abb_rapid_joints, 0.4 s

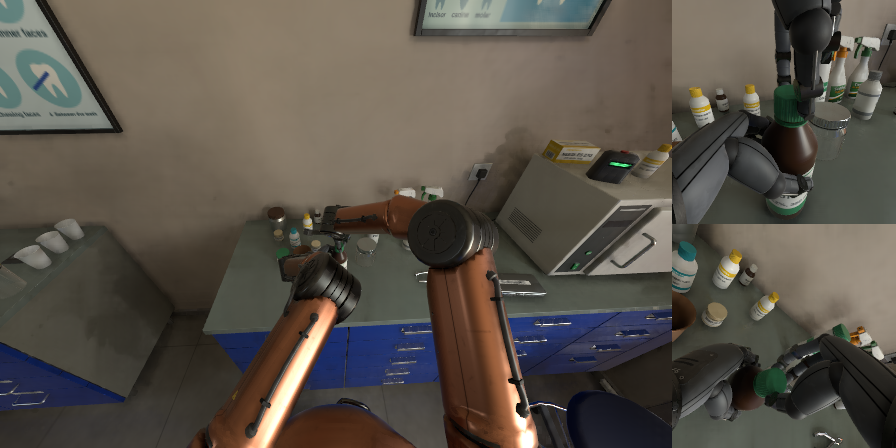R joints -9 50 13 87 -81 47 91, 610 -49 168, 0 0 -100, 94 -33 0, 18, tips 6 19 104, 19 52 105, 1 47 103, -8 36 47. L joints -41 85 -60 90 141 65 -67, 612 -50 93, 4 -78 -63, -100 1 -8, 48, tips 11 -7 104, 19 -66 105, 3 -69 105, -10 -67 102. Torso joints 202. Camera 65 -5 721, 76 -4 -64, -6 -100 0
T_ROB_R: MoveAbsJ [-9.4,50.2,13.0,86.6,-81.5,46.8,90.7], vmax, fine, tool0;
T_ROB_R: g_MoveTo 17.9;
T_ROB_R: Set_thumb [6.1,18.7,103.5];
T_ROB_R: Set_index [19.1,51.5,105.1];
T_ROB_R: Set_middle [0.6,46.9,103.3];
T_ROB_R: Set_ring [-8.2,35.8,46.7];
T_ROB_L: MoveAbsJ [-41.1,85.0,-60.3,90.2,141.0,64.8,-66.7], vmax, fine, tool0;
T_ROB_L: g_MoveTo 48.1;
T_ROB_L: Set_thumb [11.3,-7.0,104.3];
T_ROB_L: Set_index [18.8,-66.1,105.3];
T_ROB_L: Set_middle [3.5,-69.3,105.3];
T_ROB_L: Set_ring [-10.1,-67.3,102.3];
Set_torso [201.7];

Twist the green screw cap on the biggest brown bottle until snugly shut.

T_ROB_R: MoveAbsJ [-10.8,51.2,12.3,84.6,-80.0,50.2,93.9], vmax, fine, tool0;
T_ROB_R: g_MoveTo 0.1;
T_ROB_R: Set_thumb [24.5,52.5,89.6];
T_ROB_R: Set_index [16.2,29.9,94.7];
T_ROB_R: Set_middle [4.2,38.2,99.1];
T_ROB_R: Set_ring [-8.1,35.4,47.0];
T_ROB_L: MoveAbsJ [-41.4,85.1,-60.1,90.8,142.2,64.6,-67.4], vmax, fine, tool0;
T_ROB_L: g_MoveTo 33.2;
T_ROB_L: Set_thumb [14.9,-49.0,92.3];
T_ROB_L: Set_index [17.5,-42.2,99.1];
T_ROB_L: Set_middle [4.2,-55.1,101.2];
T_ROB_L: Set_ring [-9.5,-59.2,100.9];
